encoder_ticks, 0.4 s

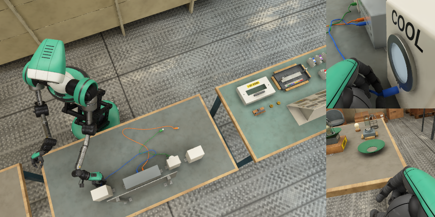R joints 44 -12 -47 78 -32 -96 124, 595 56 168, 67 23 -70, 35 -94 3, 6, tips 15 32 125, 16 62 125, 6 44 74, -10 40 66, -21 39 59. L joints 38 6 12 62 -50 -92 127, 546 494 29, 38 38 -84, 69 -72 -1, 0, tips 17 -36 106, 19 -54 108, 7 -45 63, -10 -42 57, -22 -41 51. Torso joints 323. Base. Camera 509 984 1948, -34 -14 -93, -37 93 -1
2552,1915,1509,2934,1685,961,3453,6,15,32,125,16,62,125,6,44,74,-10,40,66,-21,39,59,2486,2118,2188,2757,1478,1003,3488,0,17,-36,106,19,-54,108,7,-45,63,-10,-42,57,-22,-41,51,323,0,0,2048

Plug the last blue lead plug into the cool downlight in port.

2553,1914,1510,2930,1685,963,3454,6,15,32,125,15,62,125,6,44,73,-10,40,66,-21,39,59,2491,2120,2189,2751,1478,1007,3488,0,18,-46,101,21,-44,102,7,-45,63,-11,-43,56,-21,-41,51,323,0,0,2048
